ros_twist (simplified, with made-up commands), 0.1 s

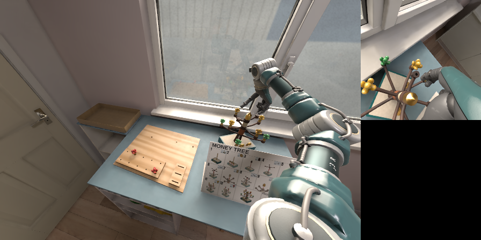R 406 -667 1231, 15 28 -95, -50 -81 -32, 96, tips 15 -12 123, 23 106 124, 6 100 126, -10 41 66, -22 39 60. Base. Head -30 40. Camera 126 -50 1616, 66 -38 -64, -50 -87 0

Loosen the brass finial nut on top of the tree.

twist: {linear: {x: 0.000, y: 0.000, z: 0.000}, angular: {x: 0.00, y: 0.00, z: 0.00}}
gripper: {position: 0.096}
thumb: {thumb_x: 0.000, thumb_y: 0.000, thumb_z: 0.000}
index: {index_x: 0.000, index_y: 0.000, index_z: 0.000}
middle: {middle_x: 0.000, middle_y: 0.000, middle_z: 0.000}
ring: {ring_x: 0.000, ring_y: 0.000, ring_z: 0.000}
little: {little_x: 0.000, little_y: 0.000, little_z: 0.000}
cmd_vel: {linear: {x: 0.000, y: 0.000}, angular: {z: 0.00}}
head: {pan: 0.00, tilt: 0.00}
